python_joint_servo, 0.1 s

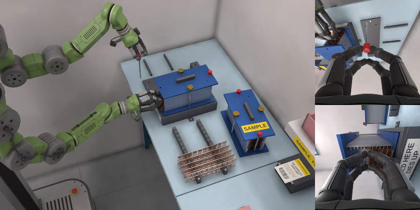R joints -35 0 30 50 65 42 97, 668 38 121, 100 0 0, 0 1 -100, 0, tips 19 -5 145, 18 6 145, -18 6 145, -18 -5 145. L joints 4 9 68 49 142 125 35, 654 212 251, 41 -7 -91, 17 99 0, 12, tips 19 12 146, 18 -16 146, -18 -6 146, -18 4 146. Torso joints 780. Base. Camera 354 -950 1278, 20 62 -76, 94 -33 -3
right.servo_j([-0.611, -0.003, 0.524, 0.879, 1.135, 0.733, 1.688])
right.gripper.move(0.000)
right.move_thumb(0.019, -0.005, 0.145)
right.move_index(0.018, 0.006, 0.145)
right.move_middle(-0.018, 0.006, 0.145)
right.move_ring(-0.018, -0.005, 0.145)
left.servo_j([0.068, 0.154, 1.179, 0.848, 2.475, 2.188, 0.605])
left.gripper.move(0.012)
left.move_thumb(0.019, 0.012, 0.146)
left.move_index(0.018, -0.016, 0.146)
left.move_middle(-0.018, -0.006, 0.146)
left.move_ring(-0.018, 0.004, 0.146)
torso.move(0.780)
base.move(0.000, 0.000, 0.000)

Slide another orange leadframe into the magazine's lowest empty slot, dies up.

right.servo_j([-0.611, -0.004, 0.525, 0.878, 1.138, 0.733, 1.685])
right.move_thumb(0.019, -0.007, 0.145)
right.move_index(0.018, 0.007, 0.145)
right.move_middle(-0.018, 0.009, 0.145)
right.move_ring(-0.018, -0.006, 0.145)
left.gripper.move(0.000)
left.move_thumb(0.019, -0.001, 0.140)
left.move_index(0.016, 0.003, 0.138)
left.move_middle(-0.018, 0.012, 0.136)
left.move_ring(-0.018, -0.015, 0.136)
